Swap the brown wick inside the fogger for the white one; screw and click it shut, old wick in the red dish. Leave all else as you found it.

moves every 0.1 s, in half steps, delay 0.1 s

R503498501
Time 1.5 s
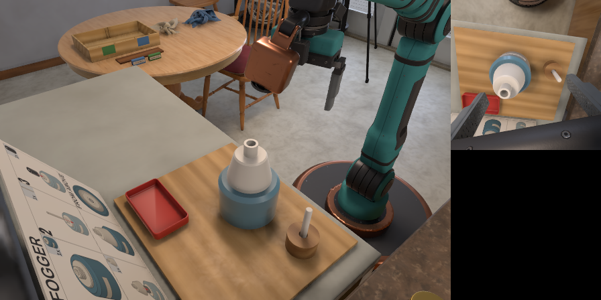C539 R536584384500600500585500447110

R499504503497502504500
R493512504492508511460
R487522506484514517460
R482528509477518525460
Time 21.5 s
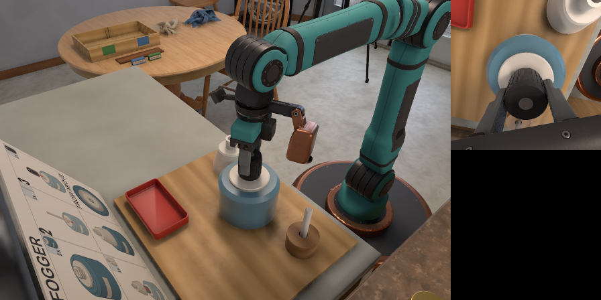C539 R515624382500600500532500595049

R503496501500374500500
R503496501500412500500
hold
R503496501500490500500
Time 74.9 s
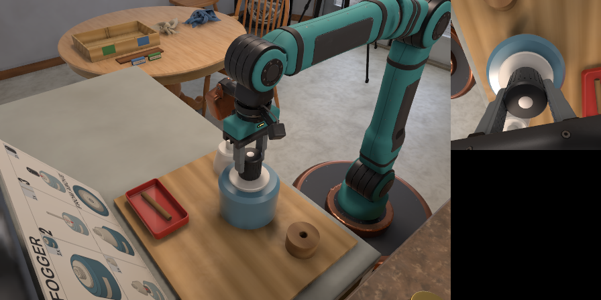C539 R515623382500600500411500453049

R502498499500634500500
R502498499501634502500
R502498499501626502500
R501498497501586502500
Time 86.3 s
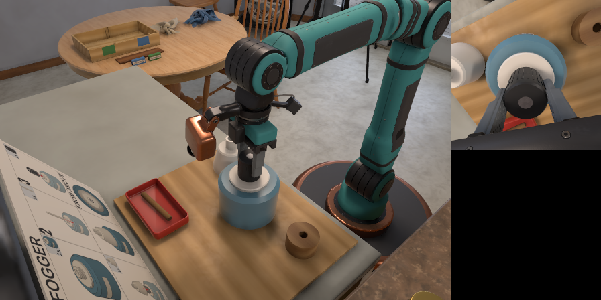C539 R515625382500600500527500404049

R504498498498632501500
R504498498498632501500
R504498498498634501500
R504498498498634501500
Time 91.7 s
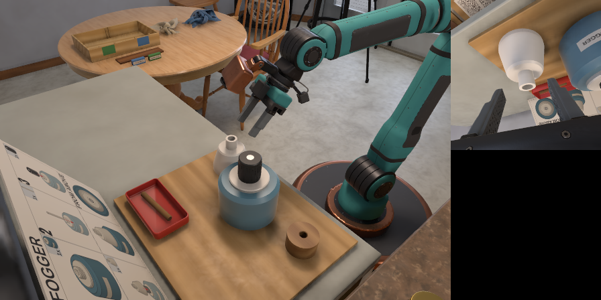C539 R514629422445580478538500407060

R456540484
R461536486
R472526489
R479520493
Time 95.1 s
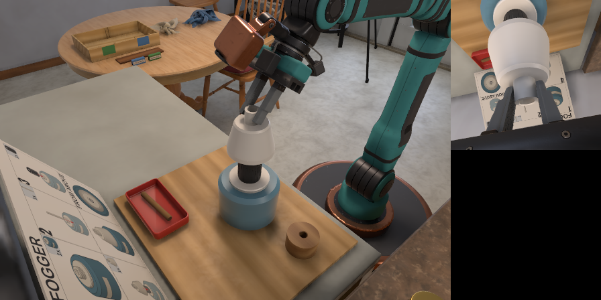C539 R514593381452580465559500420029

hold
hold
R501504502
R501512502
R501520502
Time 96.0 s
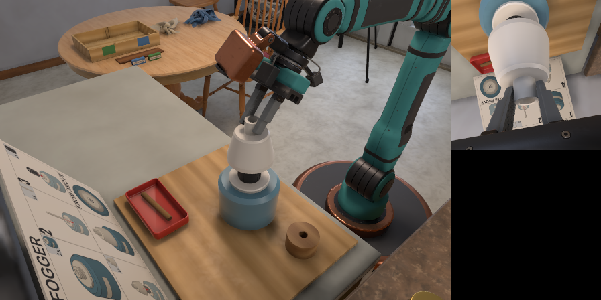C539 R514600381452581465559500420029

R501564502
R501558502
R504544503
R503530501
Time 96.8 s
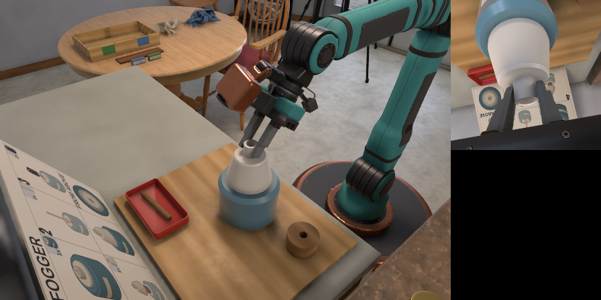C539 R514613381452580464559500420029

R497518499
R498512501
R500504500
R501498502
R504492503
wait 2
R502494504
R501496502500500500531
R501498502
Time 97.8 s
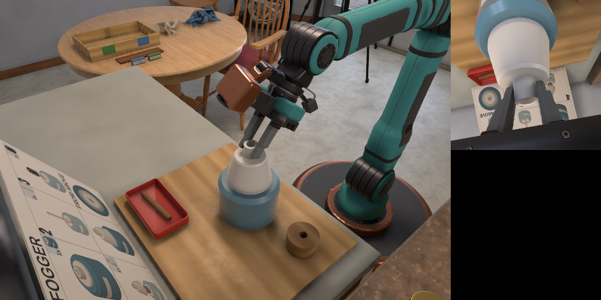C539 R514613381452580464560500420029

hold
hold
R504496503
R507488505
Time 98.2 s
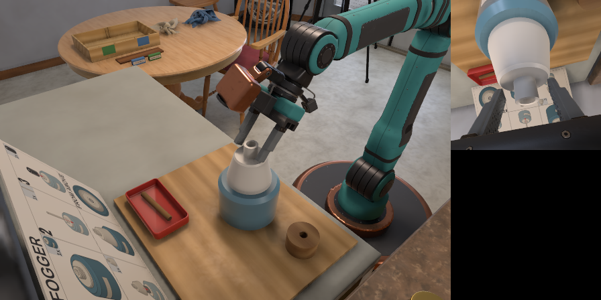C539 R514613381452580464559500420060

R517476512
R529456521
R543434532502500499500
R555416542
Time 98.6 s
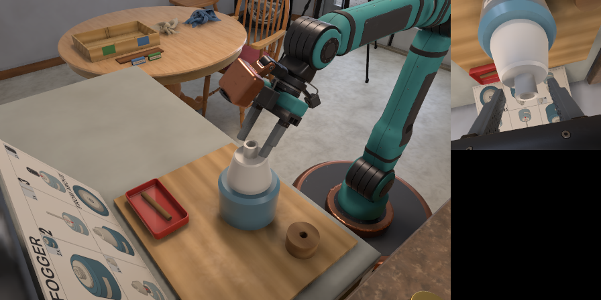C539 R517608383452580464560500420060

R562408547503500496500
R561410545
R556418541
R543438532
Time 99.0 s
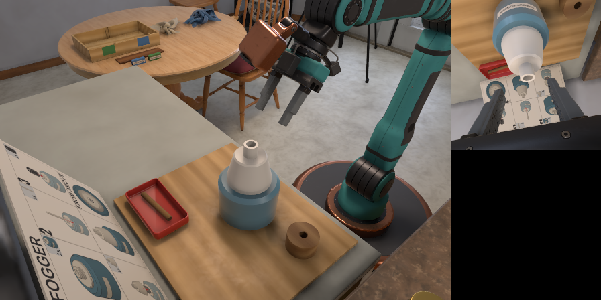C539 R527593391453581465559500420060

R530458523502500499500
R514480511
R506490504
hold
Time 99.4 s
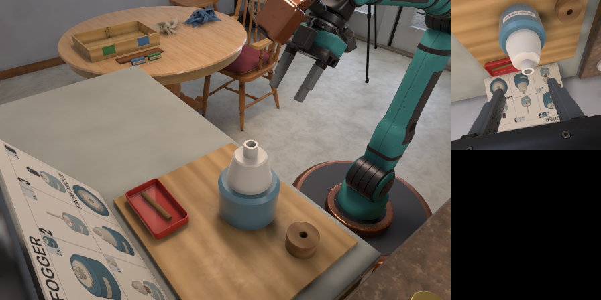C539 R532586394454582466560500420060

hold
hold
hold
hold
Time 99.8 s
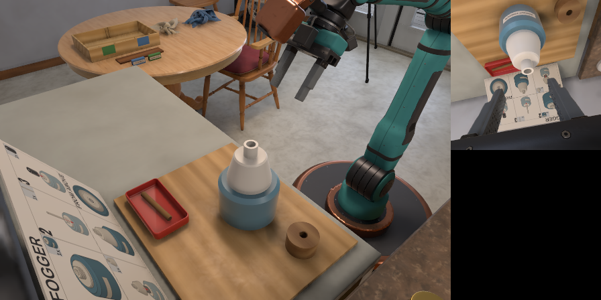C539 R532586394454582466560500420060

R502498504
hold
hold
R501498502
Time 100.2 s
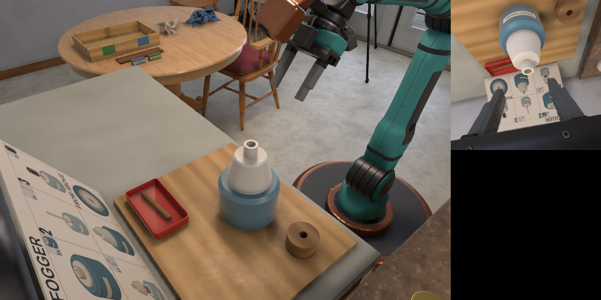C539 R532586394454582466560500420060

hold
hold
hold
hold
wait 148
done
